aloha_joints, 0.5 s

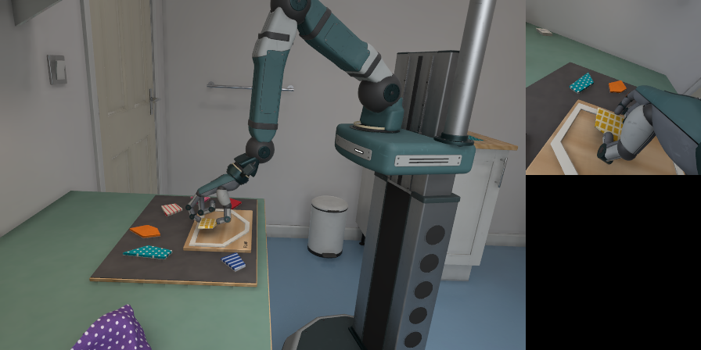R joints -5 49 128 -38 34, 535 76 40, 12 35 -93, 93 -36 -1, 25, tips 16 19 107, 17 74 108, 6 45 62. Torso joints 702. Base. Camera 597 912 434, -22 -93 -29, -98 22 5
[-0.093, 0.853, 2.225, -0.662, 0.596, 0.26, 0.016, 0.019, 0.107, 0.017, 0.074, 0.108, 0.006, 0.045, 0.062, 0.702, 0.000, 0.000, 0.000]

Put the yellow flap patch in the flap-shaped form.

[-0.091, 0.872, 2.225, -0.685, 0.608, 0.10, 0.017, 0.034, 0.103, 0.019, 0.059, 0.102, 0.006, 0.045, 0.062, 0.702, 0.000, 0.000, 0.000]
